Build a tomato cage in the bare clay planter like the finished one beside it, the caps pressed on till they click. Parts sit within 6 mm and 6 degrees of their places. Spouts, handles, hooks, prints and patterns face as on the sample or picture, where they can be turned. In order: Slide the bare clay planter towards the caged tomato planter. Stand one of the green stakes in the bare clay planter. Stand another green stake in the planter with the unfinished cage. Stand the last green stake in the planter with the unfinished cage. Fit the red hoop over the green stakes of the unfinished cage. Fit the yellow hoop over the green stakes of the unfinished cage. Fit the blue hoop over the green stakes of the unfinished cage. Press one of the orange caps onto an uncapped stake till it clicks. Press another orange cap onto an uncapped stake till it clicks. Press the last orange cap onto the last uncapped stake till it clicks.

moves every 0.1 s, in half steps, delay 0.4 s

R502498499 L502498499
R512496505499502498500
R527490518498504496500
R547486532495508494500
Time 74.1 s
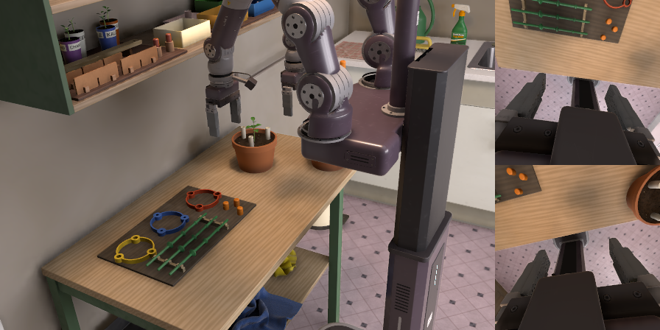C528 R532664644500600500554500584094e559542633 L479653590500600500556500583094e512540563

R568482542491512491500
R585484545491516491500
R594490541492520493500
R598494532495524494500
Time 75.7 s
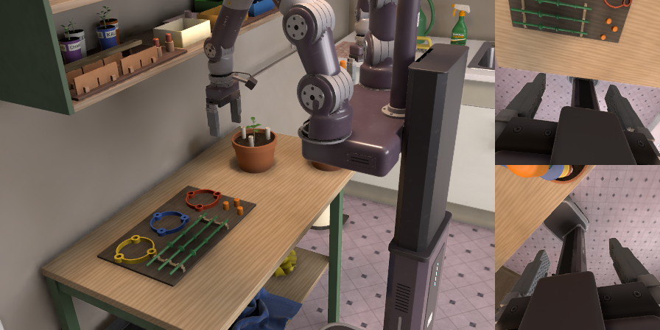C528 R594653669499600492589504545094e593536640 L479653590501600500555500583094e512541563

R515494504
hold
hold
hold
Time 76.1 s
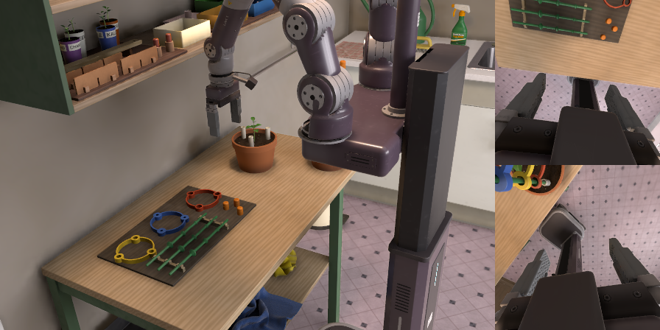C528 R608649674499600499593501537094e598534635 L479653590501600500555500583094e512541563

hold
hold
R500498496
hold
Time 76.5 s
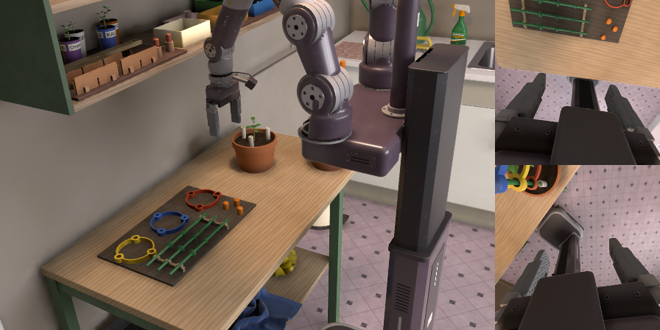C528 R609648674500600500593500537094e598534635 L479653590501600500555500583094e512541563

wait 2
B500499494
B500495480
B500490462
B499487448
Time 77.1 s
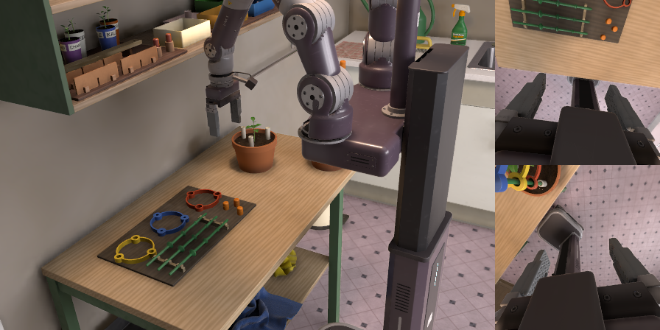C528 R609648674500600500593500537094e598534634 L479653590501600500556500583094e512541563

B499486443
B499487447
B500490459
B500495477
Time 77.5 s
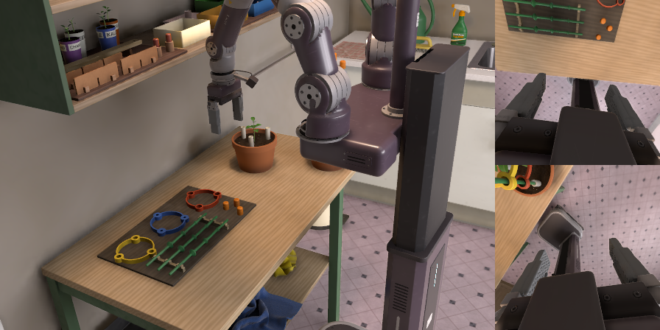C528 R615648673501600500595499532094e603534635 L481653597501600500560500580094e513541569

hold
hold
hold
hold
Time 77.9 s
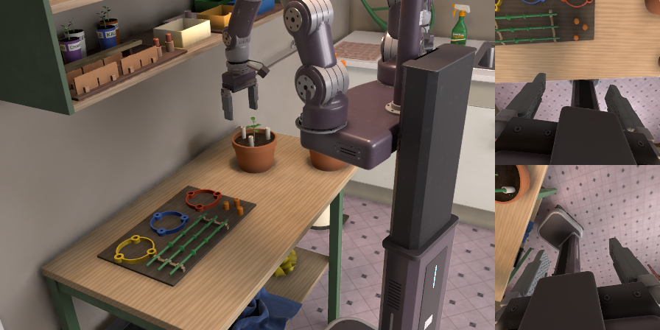C528 R635649672500600500599500517094e616534635 L491653617500600499572500570094e517541583

hold
hold
hold
hold
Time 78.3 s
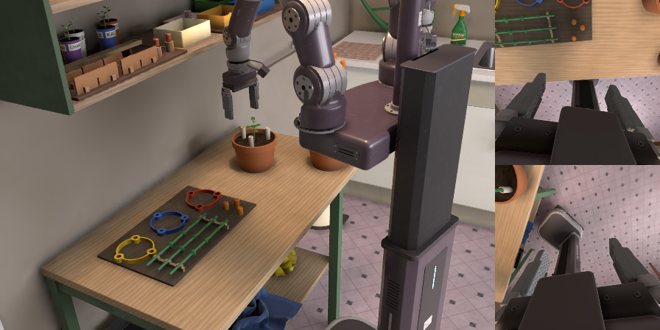C528 R635648671501600500599499516094e616534635 L490653617501600500572500569094e517541584

L499500498500498500463
L501508514500492500500
L505518535500484500460
L509528555500476500470
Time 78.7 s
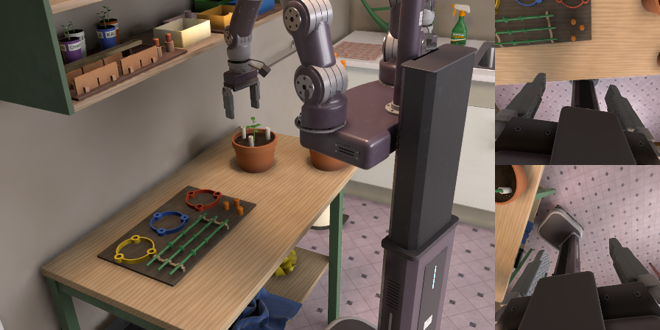C528 R636648671500600500599500516094e617534635 L491653618500600499572500569094e517541584

L513536570500468500500
L514544574500464500500
L515548575500462500500
L516550574502462499500
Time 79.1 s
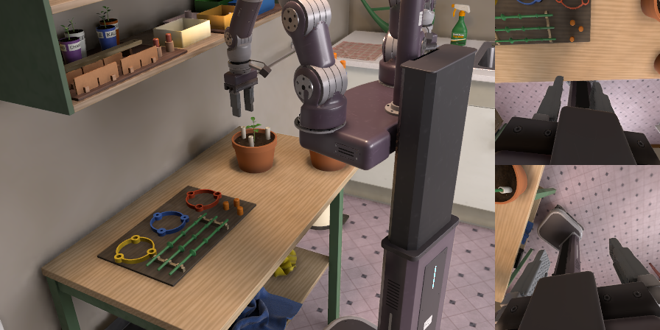C528 R636648671500600500599500516094e617534635 L491655621500600499568500573042e516542587

L518550573503464500500
L518552570503464500500
L518556570503462500500
L518558573503462500500
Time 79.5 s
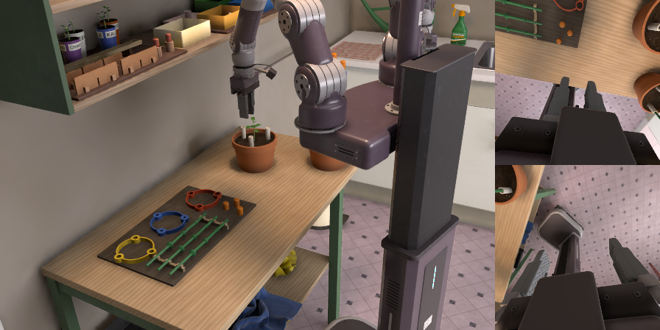C528 R636648671500600500599500516094e616534635 L494663635500600498550502586027e514552601

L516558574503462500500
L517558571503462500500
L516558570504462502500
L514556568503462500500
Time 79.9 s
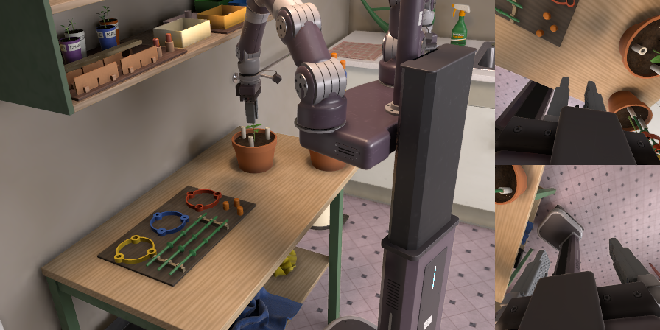C528 R636648671500600500599500516094e616534635 L498676653501600498521502598027e515564613

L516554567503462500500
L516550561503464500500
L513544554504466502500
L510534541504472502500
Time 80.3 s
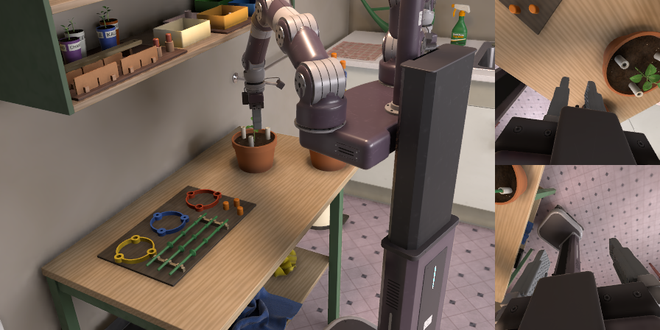C528 R636648671500600500599500516094e616534635 L502689668500600498493502600027e516581624

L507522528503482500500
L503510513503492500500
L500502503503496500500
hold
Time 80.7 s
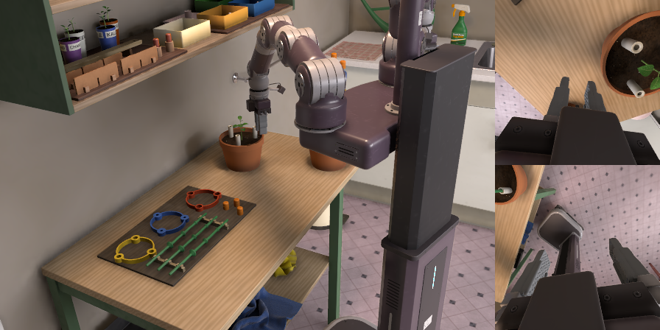C528 R636648671500600500599500516094e616534635 L505699681500600498470502595027e519599630

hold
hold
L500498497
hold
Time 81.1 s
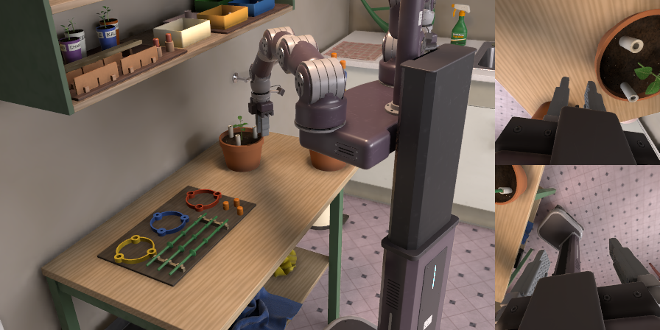C528 R636648671500600500599500516094e616534635 L506703686500600500459500591027e520605631

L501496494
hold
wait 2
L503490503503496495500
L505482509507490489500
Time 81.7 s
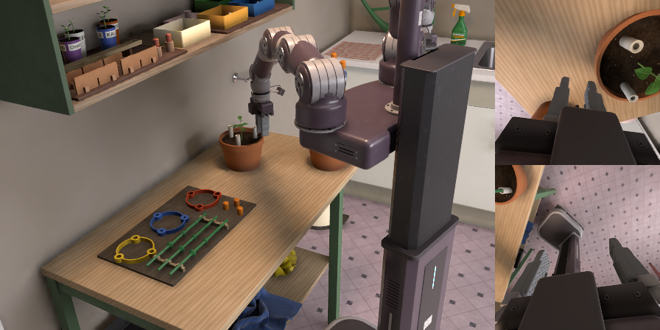C528 R636648671500600500599500516094e616534635 L506703686500600500459500591027e520605631

L503482516510484484500
L500486518512480480500
L494494518515478477500
L491500518516478479500
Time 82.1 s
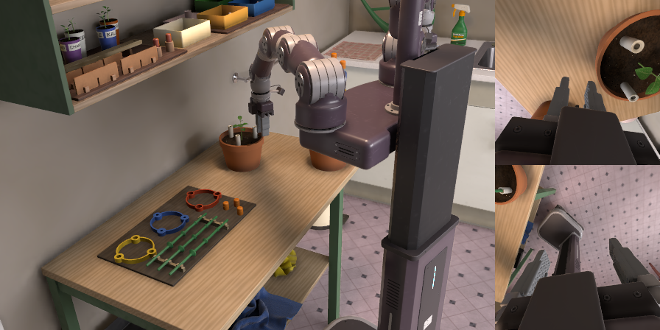C528 R636648671500600500599500516094e616534635 L506703686500600500458500591027e520604631

L490502519518476478500
L489502522518476478500
L490502519518478478500
L490502516518480480500
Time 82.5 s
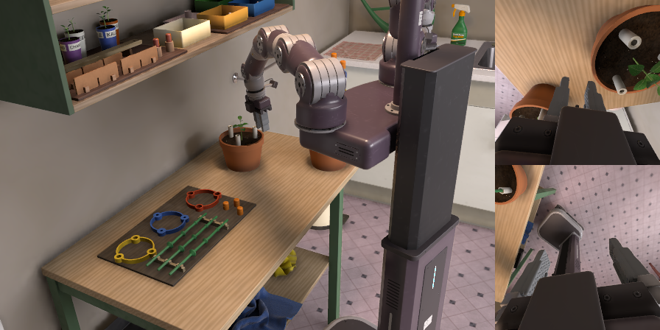C528 R636648671500600500599500516094e616534635 L507700690512599509447499585027e515604630

L492500512514484486500
L494500505510490490500
L496498501
L499498498502498499500
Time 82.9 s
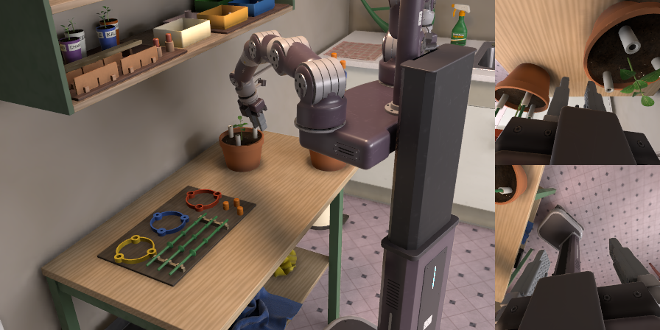C528 R636648671500600500599500516094e616534635 L505701695527593526432500573027e510607628

hold
hold
L503518497
L503540497
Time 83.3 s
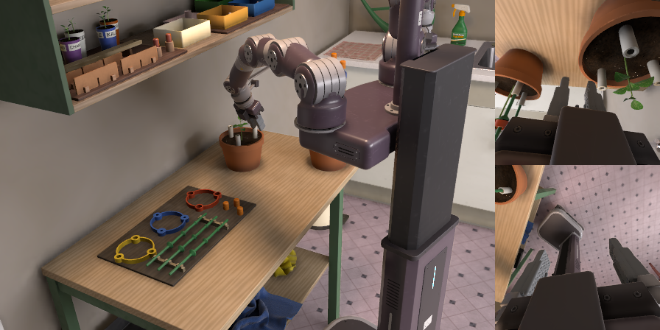C528 R636648671500600500599500516094e617534635 L503701697532588535426500567027e507609626

L503554497
L502556499
L503548497
L500532497503500500500
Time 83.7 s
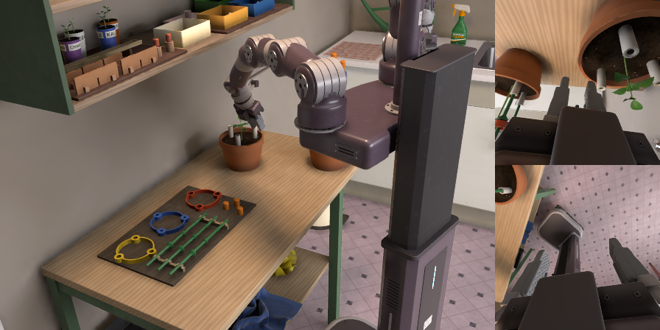C528 R636648671500600500599500516094e617534635 L503702698531588535425500567027e507610627

L500516497
hold
hold
L500498497500500500491
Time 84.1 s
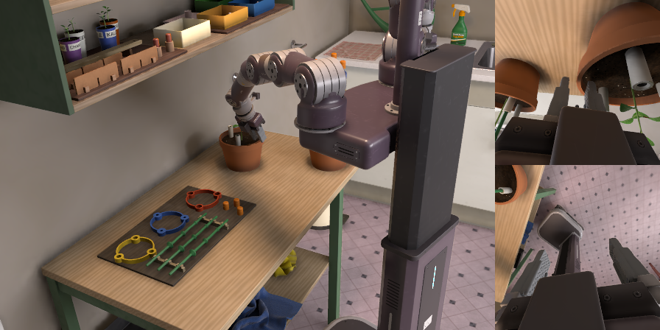C528 R636648671500600500599500516094e616534635 L504714698532588534426501567027e508623626

hold
hold
L500496497500500500482
hold
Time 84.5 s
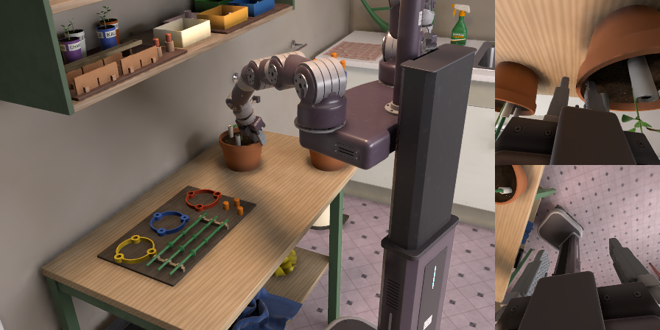C528 R636648671500600500599500516094e617534635 L504717698532588535426500567027e508625625

hold
hold
hold
hold
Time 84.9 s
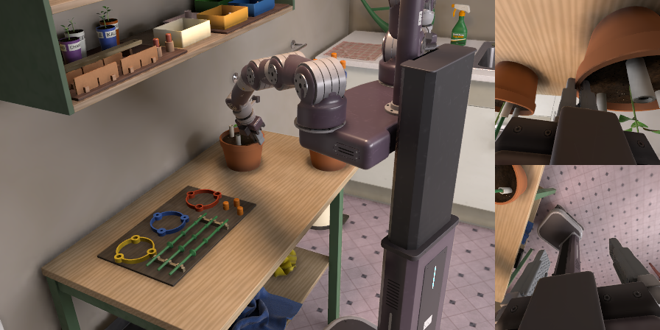C528 R636648671500600500599500516094e616534635 L503717698531588535425500566008e508625625

hold
L509498492
L523498487
L538498480
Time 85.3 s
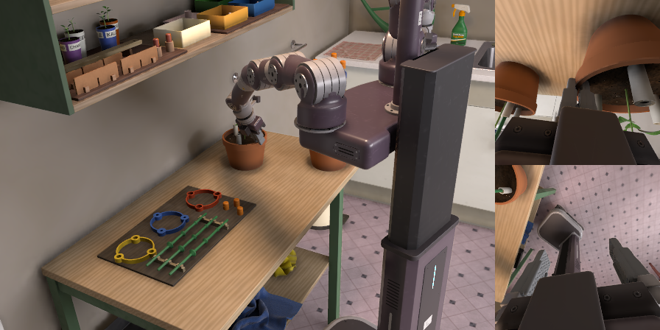C528 R636648671500600500599500516094e617534635 L504717698532588535426501567008e508626625

L547498475
L550498472
L551498471
L551498471
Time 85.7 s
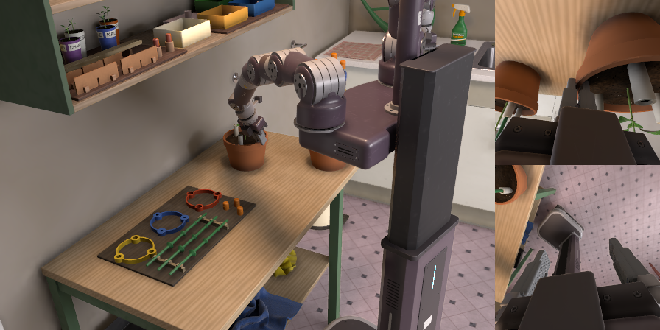C528 R636648671500600500599500516094e616534635 L506717697531588535425500566008e509622626

L550498472
L545498473
L542498476
L535498479
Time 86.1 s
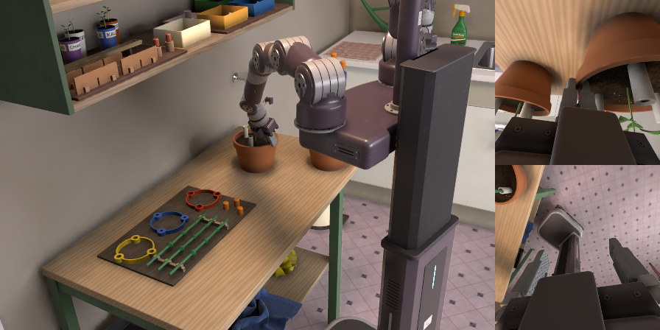C528 R636648671500600500599500516094e617534635 L517717691531588536425500566008e513614628

L526500484
L514500491
hold
hold
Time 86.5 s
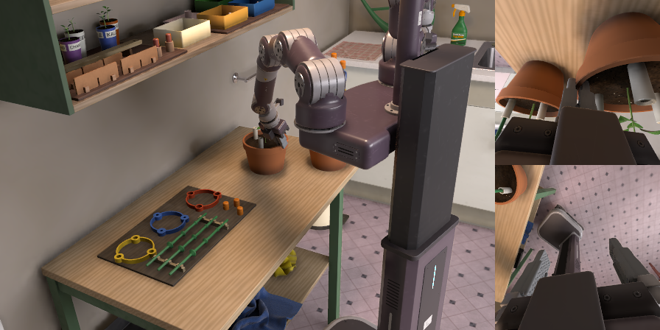C528 R636648671500600500599500516094e616534635 L526717687531588535425500566008e518609628

hold
L500500497501502502519
hold
hold
hold
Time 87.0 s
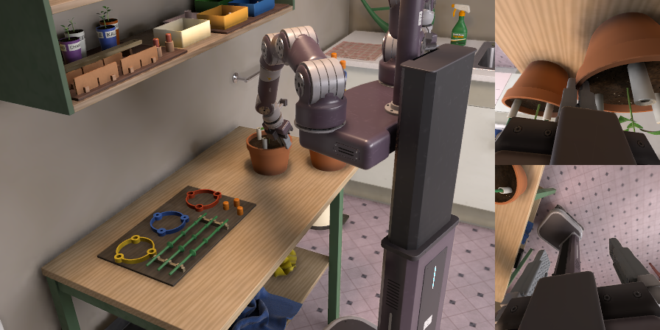C528 R636648671500600500599500516094e616534635 L528717686532588535425501566008e519608628

hold
hold
L500484497
L500464497
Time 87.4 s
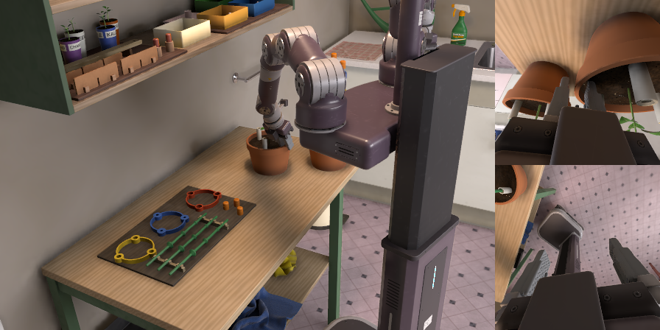C528 R636648671500600500599500516094e617534635 L528717686531588535426500567027e519608628

L499444496
L497432490497500500500
L483438470489500499505
L460462438477502500500
L439488415468504502500
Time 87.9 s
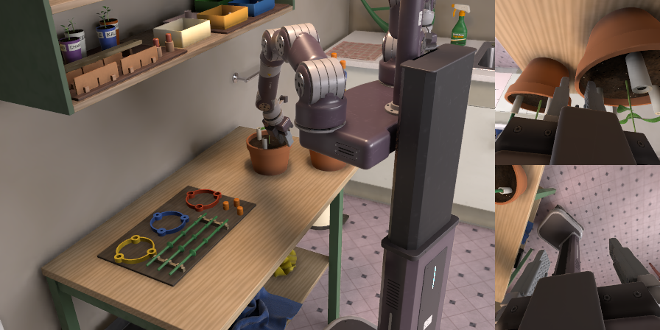C528 R636648671500600500599500516094e616534635 L528712686531588535426500567027e520605628

L429508406465502505500
L423518405465500511500
L422524407466498515500
L421526409469498515500
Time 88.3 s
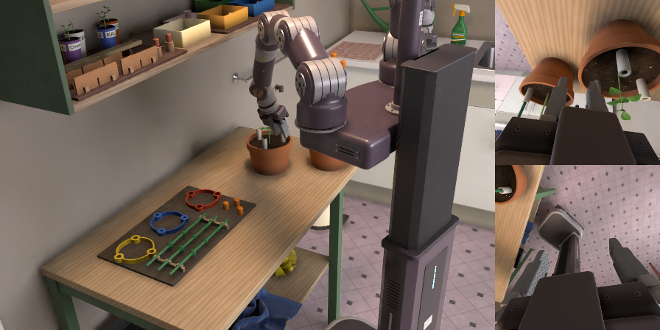C528 R636648671500600500599500516094e616534635 L522702677531592526426506567032e517592626

L421528412471498516500
L418528412473496517500
L418528412474496519500
L419526413477498519500
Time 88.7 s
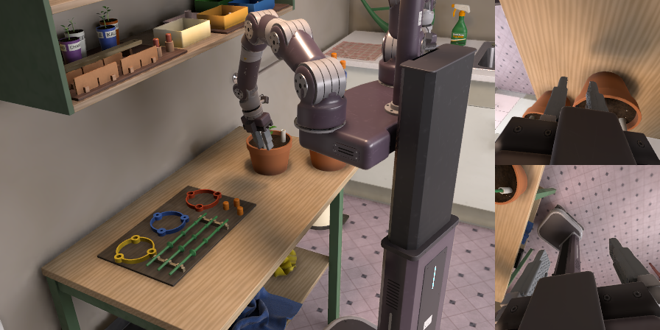C528 R636648671500600500599500516094e616534635 L506706659524597503425517564032e508591623

L421526412480498519500
L422526414483498517500
L424526412483498514500
L422526411483498514500
